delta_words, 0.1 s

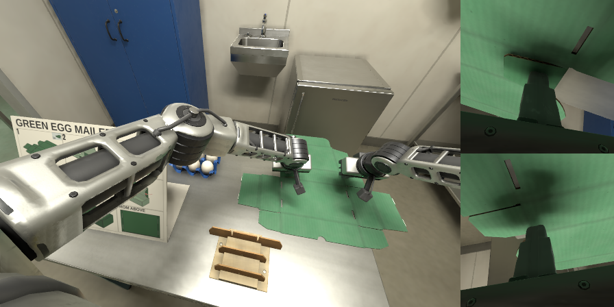R 391 492 394, 8 88 47, -98 0 17, 0. L 208 508 428, 21 87 45, -97 15 17, 0. Base. Head 16 45. Camera 529, 0 70 71, 100 0 0

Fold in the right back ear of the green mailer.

R right 53 down 2 near 8 tipaway 0 L down 8 tipaway 0 B500500500
